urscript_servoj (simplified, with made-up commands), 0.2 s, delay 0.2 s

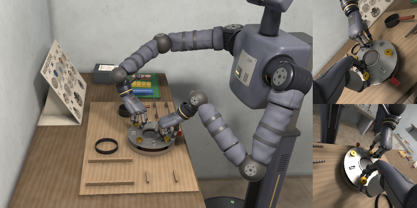R joints 77 29 -93 71 120 -75 -90, 524 -95 928, 0 -1 -100, -56 83 0, 20, tips 15 27 124, 25 62 126, 6 62 126, -10 42 56, -22 42 50. L joints 20 15 -45 125 8 -95 30, 429 28 928, 1 1 -100, -93 36 0, 20, tips 15 -29 125, 24 -65 126, 7 -64 126, -10 -43 56, -22 -42 51. Torso joints 756. Base. Camera 798 1145 1732, -24 -84 -48, -97 24 5
right: servoj([1.3509, 0.4989, -1.6179, 1.2390, 2.0927, -1.3165, -1.5625])
right: rq_move(201)
right: set_thumb([0.015, 0.027, 0.124])
right: set_index([0.025, 0.062, 0.126])
right: set_middle([0.006, 0.062, 0.126])
right: set_ring([-0.010, 0.042, 0.056])
right: set_little([-0.022, 0.042, 0.050])
left: servoj([0.3495, 0.2687, -0.7768, 2.1830, 0.1381, -1.6524, 0.5307])
left: rq_move(201)
left: set_thumb([0.015, -0.029, 0.125])
left: set_index([0.024, -0.065, 0.126])
left: set_middle([0.007, -0.064, 0.126])
left: set_ring([-0.010, -0.043, 0.056])
left: set_little([-0.022, -0.042, 0.051])
set_torso([0.756])
set_base([0.000, 0.000, 0.0000])

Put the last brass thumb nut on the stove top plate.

right: servoj([1.4209, 0.7172, -1.7644, 1.6135, 1.8685, -0.7449, -0.7190])
right: rq_move(209)
right: set_thumb([0.016, 0.028, 0.124])
right: set_index([0.024, 0.061, 0.126])
right: set_middle([0.006, 0.060, 0.125])
left: servoj([0.5022, 0.4535, -0.7463, 2.0592, 0.8337, -1.3977, -0.1312])
left: rq_move(210)
left: set_thumb([0.015, -0.032, 0.124])
left: set_index([0.024, -0.063, 0.126])
left: set_middle([0.007, -0.063, 0.125])
left: set_ring([-0.010, -0.043, 0.055])
left: set_little([-0.021, -0.041, 0.051])
set_base([0.000, 0.000, -0.0002])
